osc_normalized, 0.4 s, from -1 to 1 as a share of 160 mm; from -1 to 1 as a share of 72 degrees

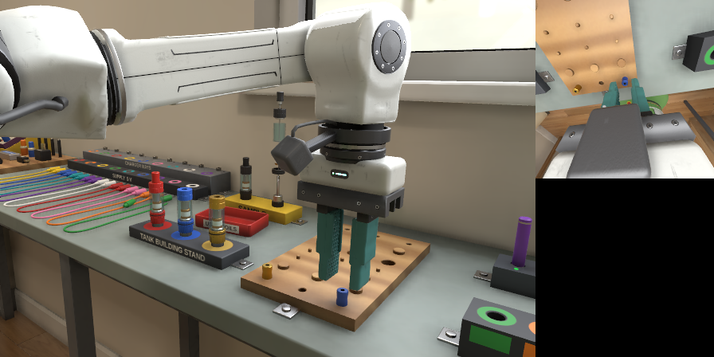R 641 122 53, -1 0 -100, 7 -100 0, 25. Base. Camera 277 -80 246, 74 63 -23, 65 -76 2

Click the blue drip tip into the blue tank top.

[-0.002, 0.006, -0.012, 0.000, 0.000, 0.000, 0.47, 0.000, 0.000, 0.000]
